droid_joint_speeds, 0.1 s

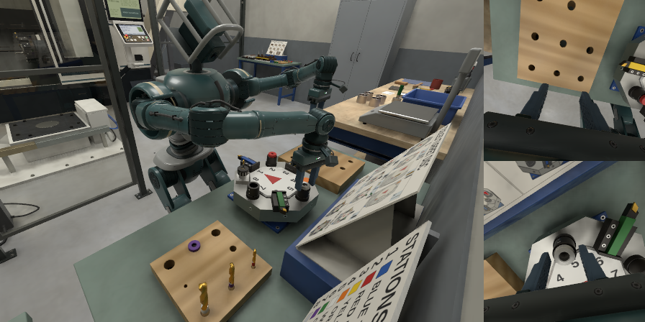R joints 100 10 -99 73 -78 86 -96, 517 -14 937, 0 0 -100, -39 -92 0, 47. L joints 102 70 -78 111 103 -110 35, 387 337 1037, -1 0 -100, -13 -99 0, 53. Torso joints 336. Base. Camera 687 -593 1350, -51 69 -51, 79 61 4

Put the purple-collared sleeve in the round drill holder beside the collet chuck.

[0.07, 0.00, 0.04, -0.02, 0.05, 0.08, -0.01, 0.57, 0.00, 0.00, 0.00, 0.00, 0.00, 0.00, 0.00, 0.52, 0.001, 0.000, 0.000, 0.00]
